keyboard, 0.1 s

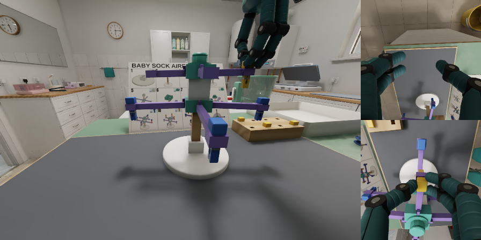R 141 -30 273, -6 100 -2, 12 -1 -99, 9, tips 0 -12 145, 12 14 146, -12 14 147. L -420 -101 173, 0 100 0, -6 0 100, 46, tips 0 32 145, 12 -31 147, -12 -31 146. Base. Head -9 20. Camera 210, 0 34 94, 100 0 0

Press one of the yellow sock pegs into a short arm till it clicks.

R> f2 x9 thumb 0 -6 3 index 0 5 2 middle 0 5 2
